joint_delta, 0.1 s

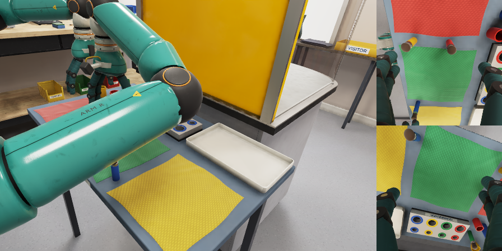R joints 125 40 -57 96 102 -109 -21, 452 5 179, 0 0 -100, -32 95 0, 120, tips 0 -69 147, 12 68 148, -12 68 148. L joints 131 77 -79 105 -69 97 56, 490 206 166, -1 -1 -100, 100 -5 -1, 119, tips 0 68 147, 12 -68 148, -12 -68 148. Torso joints 344. Base. Camera 155 -536 470, 65 57 -50, 69 -72 7

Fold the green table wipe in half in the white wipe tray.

R516524464503516528403499t500501498i500499499m500499499 L501484499500500495515499t500500498i500502499m500502499
